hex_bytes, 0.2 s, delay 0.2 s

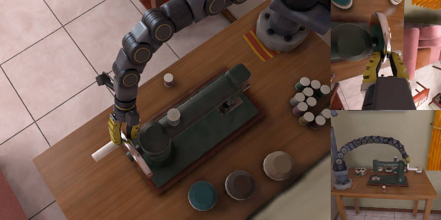R -122 711 173, -14 84 -52, -83 -39 -41, 16. Camera 941, -4 95 31, 100 4 0

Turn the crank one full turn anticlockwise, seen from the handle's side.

7357C488082E99F8A8E79
